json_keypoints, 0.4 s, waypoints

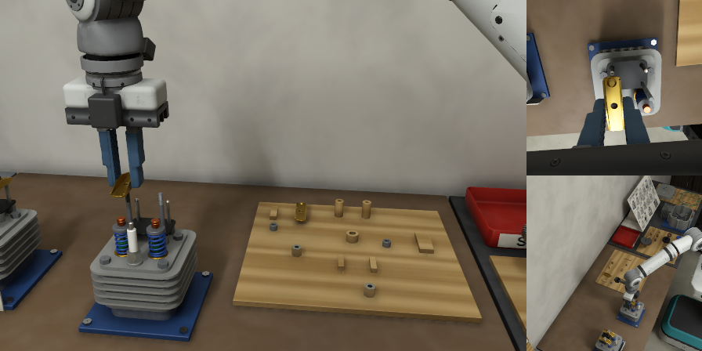R 447 535 184, 0 0 -100, 1 -100 0, 18. Base. Camera -137 285 450, 91 12 -40, 13 -99 0
{"arm": {"points": [446.5, 535.2, 304.2, 446.9, 553.9, 184.2, 447.2, 515.7, 184.3]}, "base": [0.0, 0.0, 0.000]}

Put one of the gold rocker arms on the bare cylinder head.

{"arm": {"points": [447.1, 535.3, 296.3, 447.5, 549.4, 176.3, 447.7, 520.4, 176.4]}, "base": [-0.2, 0.0, 0.000]}
